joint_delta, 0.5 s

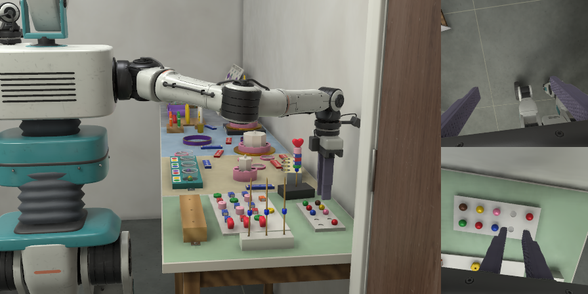R joints 97 139 -98 82 -95 86 -145, -17 -718 90, 0 0 -100, -100 1 0, 28. L joints 120 42 -95 106 -65 98 -115, 406 172 312, 0 0 -100, 0 -100 0, 128. Torso joints 375. Base. Camera -1308 -262 556, 96 -13 -24, -13 -99 0

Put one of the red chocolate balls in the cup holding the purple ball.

R523488457405494462423500 L499501499502499498500500 T501 B500500500
